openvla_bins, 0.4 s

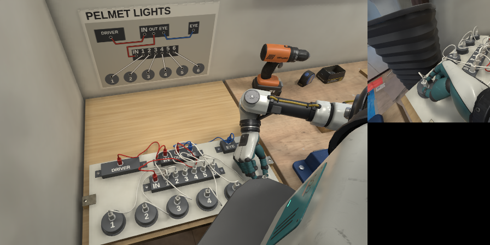R 237 164 698, 47 88 11, -73 45 -51, 10, tips 15 30 124, 15 64 125, 6 44 71, -10 40 64, -22 39 57. Base. Camera 677, 4 -67 -74

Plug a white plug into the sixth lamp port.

114 81 101 128 126 135 25 128 128 128 128 128 128 128 128 129 127 128 129 128 128 129 128 128 128
